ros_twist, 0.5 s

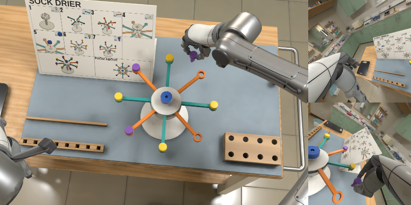R 574 -597 213, 1 -1 -100, 95 31 1, 9, tips 15 32 134, 17 66 135, 7 47 71, -11 44 63. L 559 -50 483, 0 0 -100, -100 0 0, 104, tips 9 10 133, 25 -112 135, 6 -113 135, -11 -113 131. Base. Camera 258 -165 1165, 27 -23 -94, -64 -77 1

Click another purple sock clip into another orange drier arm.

right_twist: {linear: {x: -0.089, y: 0.018, z: 0.041}, angular: {x: 0.00, y: 0.00, z: 0.00}}
right_gripper: {position: 0.000}
right_thumb: {thumb_x: 0.000, thumb_y: 0.000, thumb_z: 0.000}
right_index: {index_x: 0.000, index_y: 0.000, index_z: 0.000}
right_middle: {middle_x: 0.000, middle_y: 0.002, middle_z: -0.005}
right_ring: {ring_x: 0.000, ring_y: 0.005, ring_z: -0.003}
left_twist: {linear: {x: 0.000, y: 0.001, z: 0.000}, angular: {x: 0.00, y: 0.00, z: 0.00}}
left_gripper: {position: 0.104}
left_thumb: {thumb_x: 0.000, thumb_y: 0.000, thumb_z: 0.000}
left_index: {index_x: 0.000, index_y: 0.000, index_z: 0.000}
left_middle: {middle_x: 0.000, middle_y: 0.000, middle_z: 0.000}
left_ring: {ring_x: 0.000, ring_y: 0.000, ring_z: 0.000}
cmd_vel: {linear: {x: 0.000, y: 0.000}, angular: {z: 0.000}}
